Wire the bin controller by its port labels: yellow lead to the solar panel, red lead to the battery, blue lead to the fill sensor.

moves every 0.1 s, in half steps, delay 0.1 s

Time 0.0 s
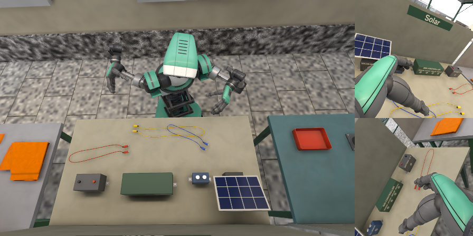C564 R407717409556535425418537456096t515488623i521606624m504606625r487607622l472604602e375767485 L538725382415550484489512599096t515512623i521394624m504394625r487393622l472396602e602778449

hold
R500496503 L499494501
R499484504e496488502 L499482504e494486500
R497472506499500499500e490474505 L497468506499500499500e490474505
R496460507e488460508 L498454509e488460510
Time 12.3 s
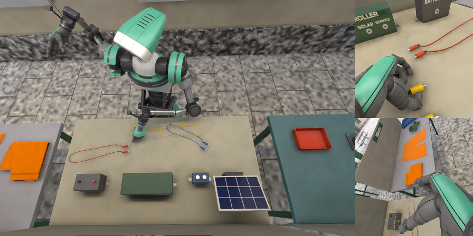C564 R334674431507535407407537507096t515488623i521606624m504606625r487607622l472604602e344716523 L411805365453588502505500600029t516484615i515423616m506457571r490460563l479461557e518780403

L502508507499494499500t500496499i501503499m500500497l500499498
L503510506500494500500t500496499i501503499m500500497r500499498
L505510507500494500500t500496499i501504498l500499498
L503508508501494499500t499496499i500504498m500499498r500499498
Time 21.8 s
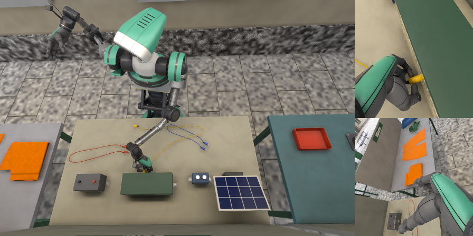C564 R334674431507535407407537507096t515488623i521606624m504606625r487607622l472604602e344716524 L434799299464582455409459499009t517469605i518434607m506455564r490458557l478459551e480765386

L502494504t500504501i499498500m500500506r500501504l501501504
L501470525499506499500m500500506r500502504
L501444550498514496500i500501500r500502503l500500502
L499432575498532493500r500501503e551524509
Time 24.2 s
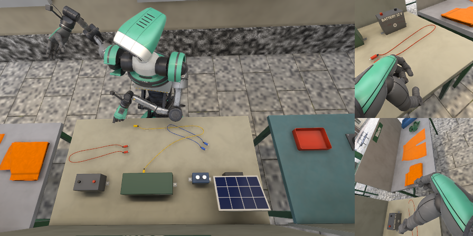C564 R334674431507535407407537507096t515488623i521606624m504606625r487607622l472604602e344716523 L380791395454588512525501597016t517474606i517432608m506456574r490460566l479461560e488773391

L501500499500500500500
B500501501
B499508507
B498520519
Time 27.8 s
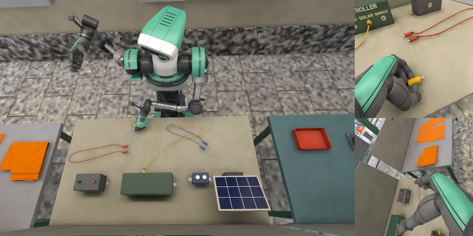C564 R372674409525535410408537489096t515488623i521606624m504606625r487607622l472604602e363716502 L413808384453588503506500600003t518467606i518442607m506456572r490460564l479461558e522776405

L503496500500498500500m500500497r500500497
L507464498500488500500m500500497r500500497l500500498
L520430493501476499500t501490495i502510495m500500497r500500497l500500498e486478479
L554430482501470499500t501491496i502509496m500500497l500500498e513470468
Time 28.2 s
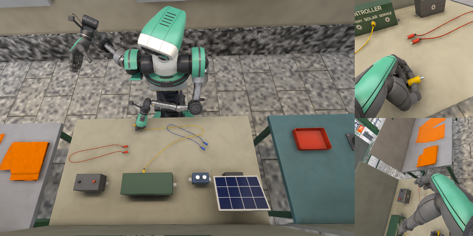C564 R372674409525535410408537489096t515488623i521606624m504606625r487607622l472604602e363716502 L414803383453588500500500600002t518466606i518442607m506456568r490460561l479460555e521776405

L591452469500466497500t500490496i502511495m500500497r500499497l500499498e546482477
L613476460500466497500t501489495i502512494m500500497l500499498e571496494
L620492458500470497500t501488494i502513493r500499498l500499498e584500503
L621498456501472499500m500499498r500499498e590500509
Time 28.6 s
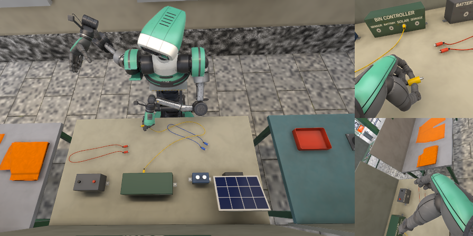C564 R372674409525535410408537489096t515488623i521606624m504606625r487607622l472604602e363716502 L433795376456589489477500597002t518466606i518442608m506456564r490459558l478459552e529773400

L621500456501472499500l500499499e588498513
L621500456500472497500e587492517
L621500456500472497500r499498499e584488520
L620500458500470497500e580484525
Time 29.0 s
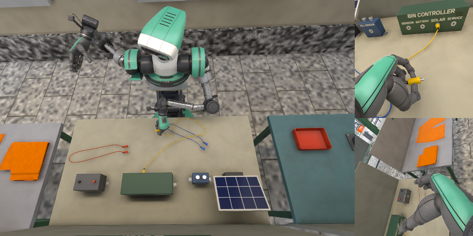C564 R372674409525535410408537489096t515488623i521606624m504606625r487607622l472604602e363716502 L459795367459589481458500591002t517466606i521443608m506455563r490458556l478458551e548772403

L619500459501470499500e578482528
L619500459501472499500e575478531
L618502456500472497500t502490495i499511494e571476532
L618500456500472497500t502494497i498507496e567472534
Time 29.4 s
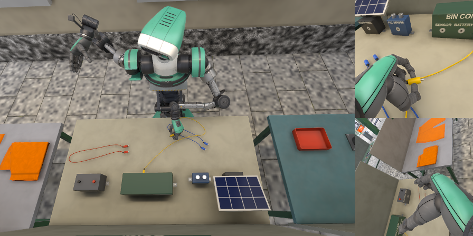C564 R372674409525535410408537489096t515488623i521606624m504606625r487607622l472604602e363716502 L484795357465590474439500580002t517466606i521443608m506455563r490457556l478458551e566768409

L617500458501472499500t502495498i499506497e561468534
L617500458501472499500
L618498456501472499500
L620500458501472499500
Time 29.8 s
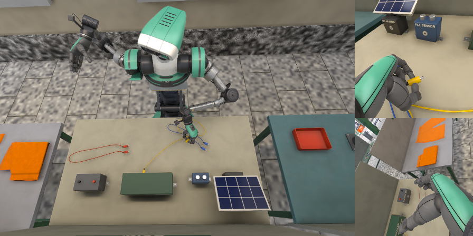C564 R372674409525535410408537489096t515488623i521606624m504606625r487607622l472604602e363716502 L510795348472590468424500565003t519466606i518442609m506455563r490457556l478458551e579762417

L617500458501472499500
L617498458501472499500
L617498458501472499500
L617500458501472499500
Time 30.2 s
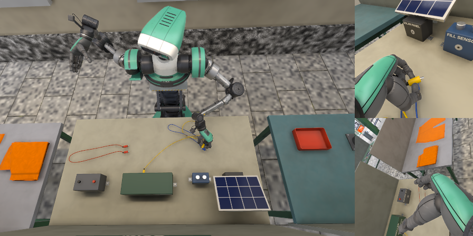C564 R372674409525535410408537489096t515488623i521606624m504606625r487607622l472604602e363716502 L535795338479591464412499548003t519466606i518442609m506455563r490457556l478458551e587756423

L618500456501472499500
L617500455501470499500
L611502450500470497500i501507496e498492487
L593512434501464499500t500493497i502509495e474506457
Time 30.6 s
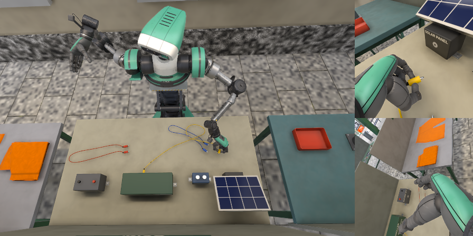C564 R372674409525535410408537489096t515488623i521606624m504606625r487607622l472604602e363716502 L561795329488591462404499528003t519466606i518442609m506455563r490457556l478458551e590752426

L573520420501460499500t500492496i502510494
L539524425501464499500t500490495
L513524439501474499500t501489495i503512493
L500514465501486499500t501488494i503513492
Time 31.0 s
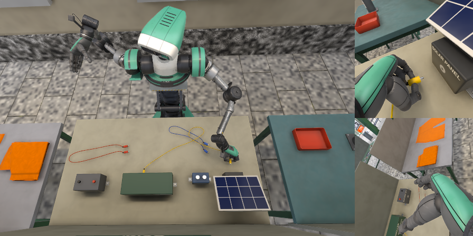C564 R372674409525535410408537489096t515488623i521606624m504606625r487607622l472604602e364716502 L575800313498592461400499503003t518466606i519442608m506455563r490457556l478458551e582755415

L497502489500494497500
L497498500t502490495i498510493
Lt501494497i501507496
L500500497t501495498i501506497
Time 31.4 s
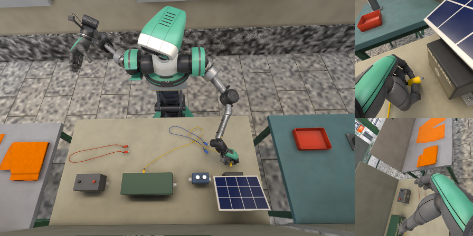C564 R372674409525535410408537489096t515488623i521606624m504606625r487607622l472604602e363716502 L575801310501592461400500498002t518466606i518442608m506455563r490457556l478458551e577756410

L498498487500494500500
L498494476500490500500
L497496473500492500500
L499498475
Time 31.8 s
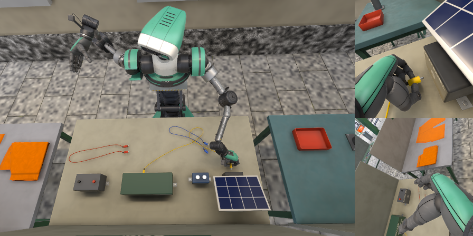C564 R372674409525535410408537489096t515488623i521606624m504606625r487607622l472604602e363716502 L575800307502592461400500494003t518466606i518442608m506455563r490457556l478458551e574756407

L500500479
L501500482
L501500484
L499500489
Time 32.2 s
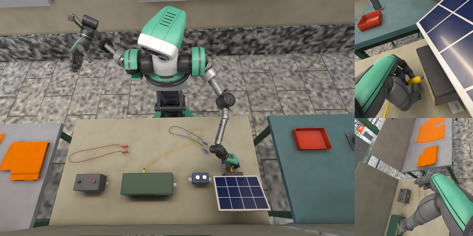C564 R372674409525535410408537489096t515488623i521606624m504606625r487607622l472604602e363716502 L575800302503592461400500493003t518466606i518442608m506455563r490457556l478458551e569756403

L501498493
Lt501494497i502508496
Lt501493497i502509495
L498500496t501491496i502510494
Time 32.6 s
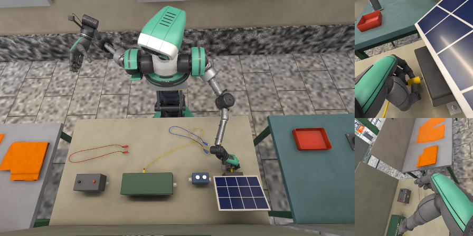C564 R372674409525535410408537489096t515488623i521606624m504606625r487607622l472604602e363716502 L575800301503592461400500493003t518466606i519442608m506455563r490457556l478458551e568755401

Lt502488494i502513492
L498500493t503483491i504517489
L499500489i503518489
L497500486497502500500t503482490
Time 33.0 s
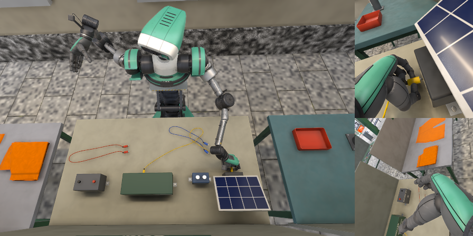C564 R372674409525535410408537489096t515488623i521606624m504606625r487607622l472604602e363716502 L575800301503592461400500493002t517466605i519443608m506455563r490457556l478458551e568755401

L498500485
L499502483
L498502482
hold
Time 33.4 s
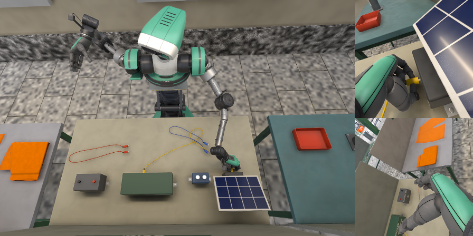C564 R372674410525535410408537488096t515488623i521606624m504606625r487607622l472604602e363716502 L575800300503592460400500493001t514465605i518442608m506455563r490457556l478458551e567755400

hold
hold
L491500486500498500500
L488498486503494500500
hold
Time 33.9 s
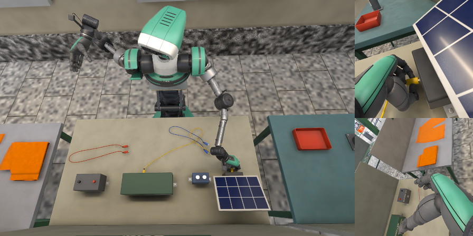C564 R372674410525535410408537489096t515488623i521606624m504606625r487607622l472604602e363716502 L575800300504592460400500492001t514465605i518442608m506455563r490457556l478458551e566755400

hold
L491500486
hold
L489500485500500500500
L487500485500498500500
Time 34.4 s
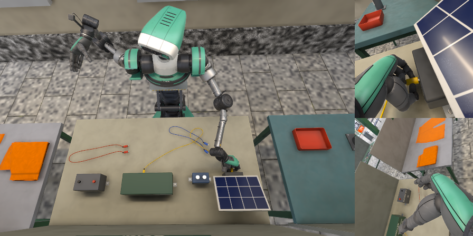C564 R373674410525535410408536489096t515488623i521606624m504606625r487607622l472604602e363716502 L575800300505592461401501490001t514464605i518442608m506455563r490457556l478458551e565755399

L485498487501498501500
L487498485
L488500486500500500500
hold
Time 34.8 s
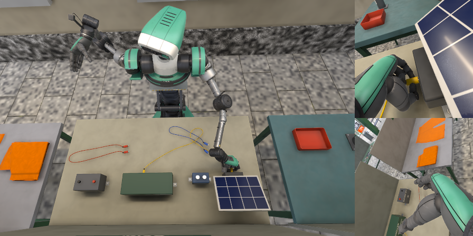C564 R373674410525535410408536489096t515488623i521606624m504606625r487607622l472604602e363716502 L575800300505592462401500487001t514464604i518442608m506455563r490457556l478458551e564754398

L489500485
hold
hold
L488498484501502501500
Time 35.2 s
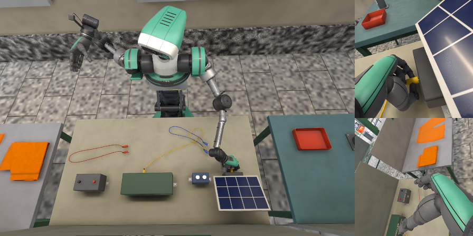C564 R373674410525535410408536489096t515488623i521606624m504606625r487607622l472604602e363716502 L575800300506592462401501486001t515464604i518442608m506455563r490457556l478458551e563754398

L488498481
L488498478503500500500
L488498478
L486498482
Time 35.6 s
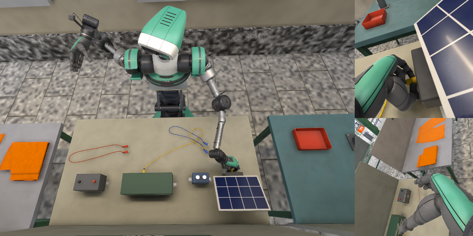C564 R373674410525535410408536489096t515488623i521606624m504606625r487607622l472604602e363716502 L574800299506593463401501485001t515464604i518441608m506455563r490457556l478458551e562754396

L488498484501502501500
L488498484
hold
L489498485t505486493i504519489
